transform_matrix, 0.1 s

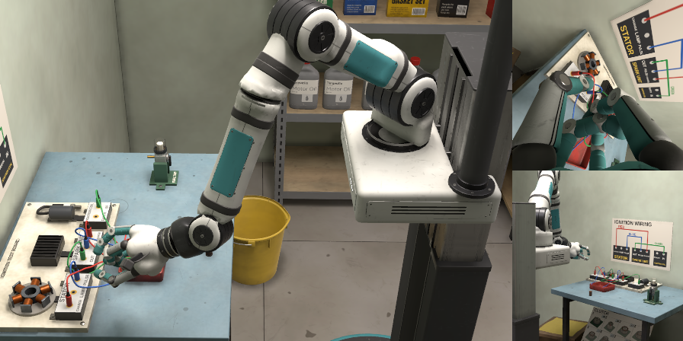R 672 262 169, 87 -14 -47, -5 -98 19, 32, tips 0 -22 146, -16 4 113, 15 21 146, -14 19 146, 21 8 89. Base. Camera 377 1340 1145, -1 -82 -57, -100 0 1
matrix: 0.486 -0.052 0.872 0.672 0.141 -0.981 -0.137 0.262 0.863 0.189 -0.469 0.169; gripper: 0.032; thumb: 0.000 -0.022 0.146; index: -0.016 0.004 0.113; middle: 0.015 0.021 0.146; ring: -0.014 0.019 0.146; little: 0.021 0.008 0.089
base: 0.000 0.000 0.000

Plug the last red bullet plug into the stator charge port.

matrix: 0.571 -0.030 0.820 0.668 0.104 -0.989 -0.109 0.262 0.814 0.148 -0.561 0.208; gripper: 0.048; thumb: 0.000 -0.031 0.134; index: 0.088 -0.029 0.143; middle: 0.020 0.028 0.137; ring: -0.020 0.028 0.136; little: -0.086 -0.028 0.143
